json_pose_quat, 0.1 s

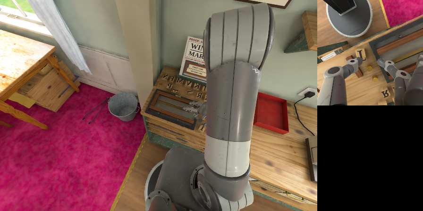R 411 49 98, -4 8 -100, 48 87 6, 42, tips 0 -34 176, 30 125 156, 0 31 178, -30 125 157. Base. Camera 2 180 878, 46 17 -87, 35 -94 0
{"arm": {"position": [0.411, 0.049, 0.098], "rotation": [0.028, -0.248, -0.968, -0.036], "gripper": 0.042, "thumb": [0.000, -0.034, 0.176], "index": [0.030, 0.125, 0.156], "middle": [0.000, 0.031, 0.178], "ring": [-0.030, 0.125, 0.157]}, "base": [0.000, 0.000, 0.000]}

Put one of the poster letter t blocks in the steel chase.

{"arm": {"position": [0.407, 0.039, 0.095], "rotation": [0.033, -0.210, -0.977, -0.033], "ring": [-0.030, 0.126, 0.157]}}
